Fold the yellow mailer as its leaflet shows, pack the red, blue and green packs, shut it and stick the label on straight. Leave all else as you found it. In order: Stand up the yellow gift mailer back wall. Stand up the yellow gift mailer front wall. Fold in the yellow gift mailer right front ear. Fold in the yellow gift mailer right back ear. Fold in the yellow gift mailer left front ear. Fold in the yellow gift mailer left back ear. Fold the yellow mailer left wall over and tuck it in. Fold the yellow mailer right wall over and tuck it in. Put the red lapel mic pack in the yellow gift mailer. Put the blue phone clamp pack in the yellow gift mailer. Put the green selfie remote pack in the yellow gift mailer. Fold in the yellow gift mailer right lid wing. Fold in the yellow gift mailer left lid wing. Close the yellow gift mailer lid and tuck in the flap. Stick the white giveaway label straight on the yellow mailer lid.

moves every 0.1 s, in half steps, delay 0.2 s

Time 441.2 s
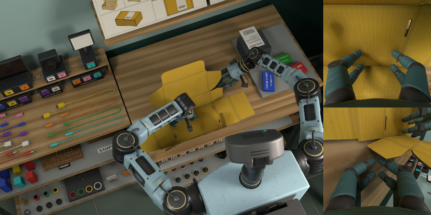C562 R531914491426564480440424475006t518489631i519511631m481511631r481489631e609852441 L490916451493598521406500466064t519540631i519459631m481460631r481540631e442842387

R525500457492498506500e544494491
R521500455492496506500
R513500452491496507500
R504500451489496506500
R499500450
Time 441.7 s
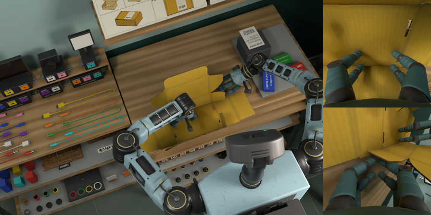C562 R534914483424562478443421477006t518489631i519511631m481511631r481489631e619850439 L490916451493598520406500466064t519540631i519460631m481460631r481540631e442842387

R495500448497498502500 Li500505501
R492500448
R488500449503500500500
R480498452504502499500i500501501
R475498456506502498500
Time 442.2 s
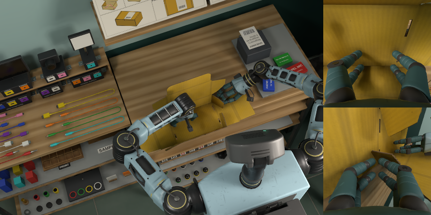C562 R535914472423558474445419479005t518489631i519510631m481511631r481489631e626850436 L490916451493598521406500466064t519540631i519460631m481460631r481540631e442842387

R469498458506502498500
R466500463508502497500
R457498471508502497500m500501500
R453500479508502497500 Li500505500
R449500490506502498500m500505501 Lt500495500
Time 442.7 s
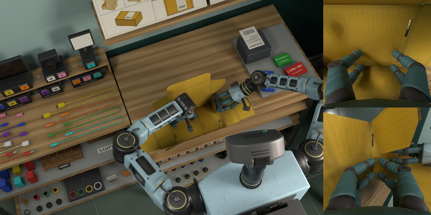C562 R530914463423560478444421477005t518489631i519511631m481508630r481489631e628847436 L490916451493598521406500466064t519540631i519460631m481460631r481540631e442842387

R449502500505502496500
R451500508505502496500m500504501
R453500514506504498500m500503501 Li500506501
R467500510
R488500507m500499500
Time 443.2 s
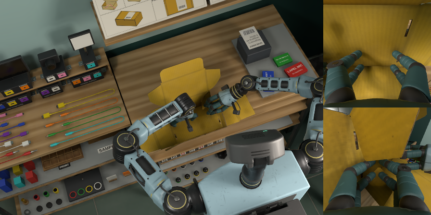C562 R519914461425563482441423474006t518489631i519511631m481511631r481489631e621845439 L490916451493598521406500466064t519540631i519460631m481460631r481540631e442842387

R519500508499500498500
R546500513 Lt500496501
R560498519496498498500
R566498522494496499500r500500501
R567496524493496498500
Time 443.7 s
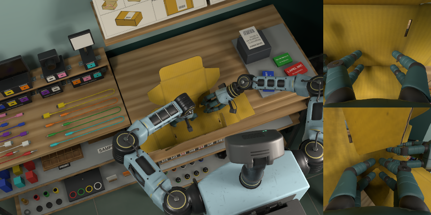C562 R519914463425564484441424474006t518489631i519511631m481511631r481489631e620845439 L490916451493598521406500466064t519540631i519459631m481460631r481540631e442842387

R570494524492496499500 Li500506500
R583488524489494499500
R589486522486494501500
R566490516488494501500
R533494507
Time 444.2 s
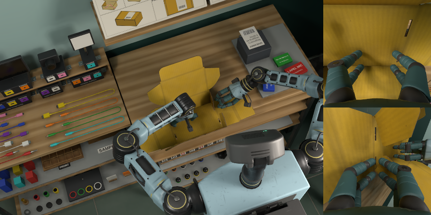C562 R534912468426564478441423476006t518489631i519511631m481511631r481489632e629846436 L490916451492598520406500466064t519540631i519460631m481460631r481540631e442842387

R507498502 Lt500495500
hold
R497500500500500500500
R496496495502500499500t500494501i500506500m500506500r500494500
R485468474504500489500t500484501i500516500m500515500r500484500
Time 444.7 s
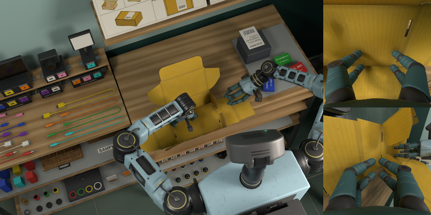C562 R543911470426562473442421479006t518489631i519511631m481511631r481489632e632846434 L490916451492598520406500466064t519540631i519460631m481460631r481540631e442842387

R469438451507500477500t500485500r500485499 Lt500495500
R457422439511500469500e497416502
R454428442513500464500 Li500506501
R454450457513500462500m500502500
R455470472513500459500
